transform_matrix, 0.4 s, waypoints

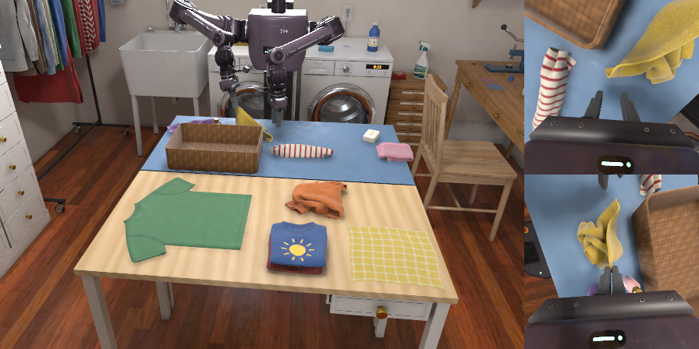R 498 -154 140, 17 22 -96, 98 -14 14, 2. L 546 33 88, 0 0 -100, -91 -42 0, 32. Base. Camera 2288 144 870, -85 -8 -51, -10 99 0
right matrix: 0.100 0.981 0.168 0.498 0.965 -0.137 0.223 -0.154 0.242 0.140 -0.960 0.140; gripper: 0.002
left matrix: 0.415 -0.910 0.003 0.546 -0.910 -0.415 0.002 0.033 -0.001 -0.004 -1.000 0.088; gripper: 0.032
base: 0.000 0.000 0.000

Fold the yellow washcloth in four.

right matrix: 0.100 0.981 0.167 0.498 0.965 -0.137 0.222 -0.154 0.241 0.139 -0.961 0.139; gripper: 0.004
left matrix: 0.414 -0.910 0.003 0.546 -0.910 -0.414 0.002 0.033 -0.001 -0.003 -1.000 0.088
